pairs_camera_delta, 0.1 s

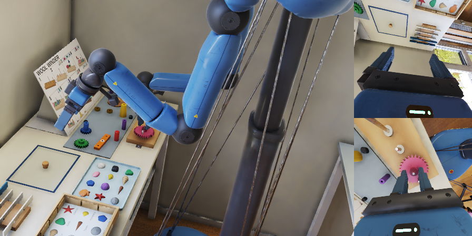R -138 26 1911, -5 78 62, 82 39 -42, 30. L -327 -3 1337, -55 67 50, -20 47 -86, 94. Base. Camera 1071, 15 -85 -50

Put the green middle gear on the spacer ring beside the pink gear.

R: position x=-24 y=-21 z=-27 rotation rx=-0.5 ry=-1.3 rz=+0.1 | L: position x=+0 y=+0 z=+0 | base forward=+0 left=+0 turn_left=+0.0
